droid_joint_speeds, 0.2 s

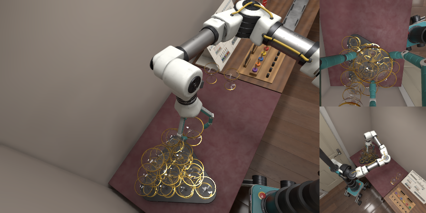R joints 100 41 -85 99 -81 101 109, 483 -117 387, 0 0 -100, -65 76 0, 81, tips 0 -47 199, 40 24 199, -41 24 199. Torso joints 411. Base. Camera 388 194 1069, 29 -47 -83, -95 -23 -20

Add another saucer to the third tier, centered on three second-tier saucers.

[0.02, -0.59, 0.00, -0.42, -0.01, -0.02, 0.17, 0.62, 0.000, 0.000, 0.000, 0.000, 0.000, 0.000, 0.000, 0.000, 0.000, 0.001, 0.000, 0.000, 0.00]
